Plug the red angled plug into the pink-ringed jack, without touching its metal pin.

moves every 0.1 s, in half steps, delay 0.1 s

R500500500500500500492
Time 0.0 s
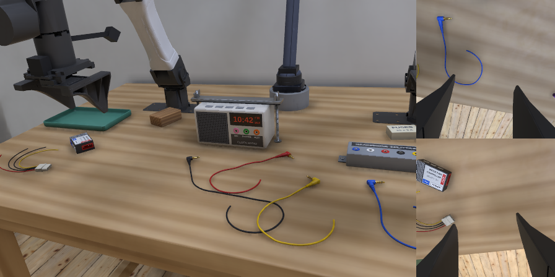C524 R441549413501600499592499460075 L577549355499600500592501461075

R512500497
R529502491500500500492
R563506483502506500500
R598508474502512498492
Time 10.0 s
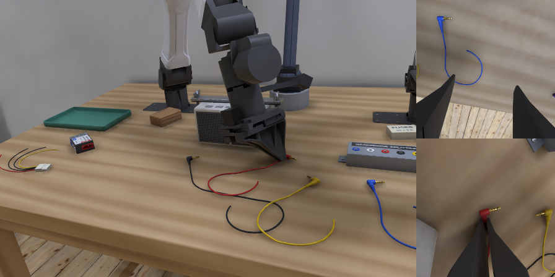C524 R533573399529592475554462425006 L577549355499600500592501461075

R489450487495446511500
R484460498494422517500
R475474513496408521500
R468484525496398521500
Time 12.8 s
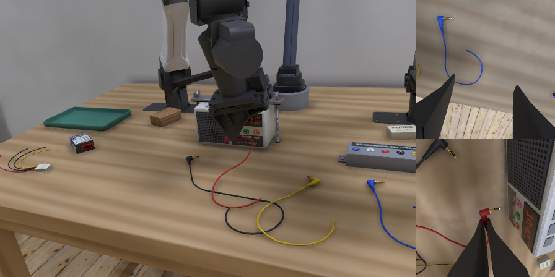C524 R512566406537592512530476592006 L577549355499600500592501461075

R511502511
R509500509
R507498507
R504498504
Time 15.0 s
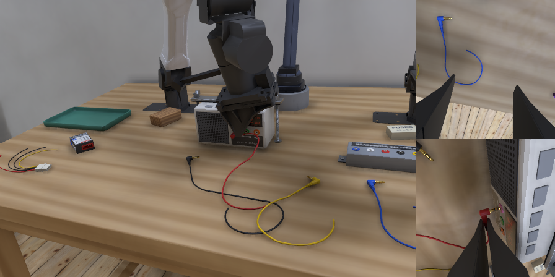C524 R515566412537592512531476592006 L577549355499600500592501461075

R505492546
hold
hold
hold
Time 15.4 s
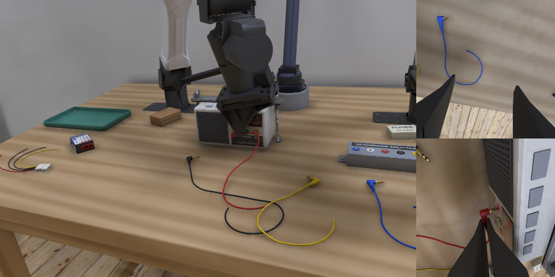C524 R515566412537592512531475592006 L577549355499600500592501461075

R507486566536508498500
R510478594550510497500
R512470617564512495500
R514460637572514495500
R515458641572516495500
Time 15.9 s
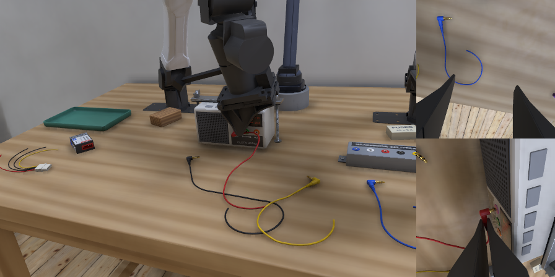C524 R516566413538591515531472591006 L577549355499600500592501461075

R515456645572516497500
R515456647572516497500
R513456649
R513458647
R513458649
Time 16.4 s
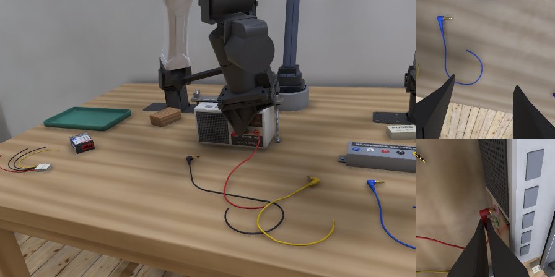C524 R516566414537592515530473591006 L577549355499600500592501461075

hold
hold
R513454647582518496500
R513450649586518493500
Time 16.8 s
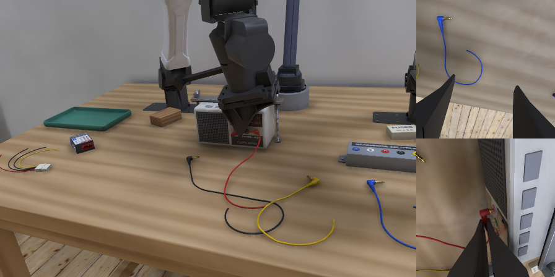C524 R516566415537592514530474592006 L577549355499600500592501461075

R514450651584514493500
R514450653578510494500
R512452656572510497500
R512454658570512497500
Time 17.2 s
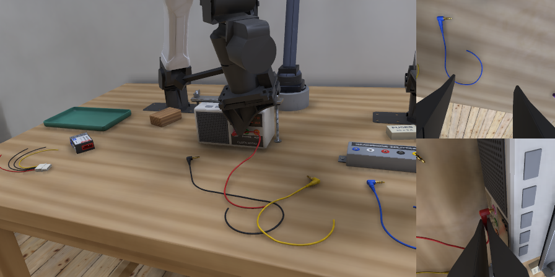C524 R516566415537592516529472591006 L577549355499600500592501461075

R510456658570518499500
R508458656572526501500
R508458654578532498500
R510456652584534497500
